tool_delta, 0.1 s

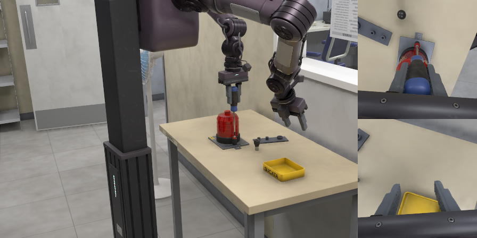R 380 531 1513, 36 86 35, 70 0 -72, 55. L 191 497 1750, 0 100 0, -90 0 -44, 29. Base. Camera 1476, -2 31 95, 100 5 0

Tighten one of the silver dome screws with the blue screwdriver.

R500500500 L500500501500500444471 B500500500
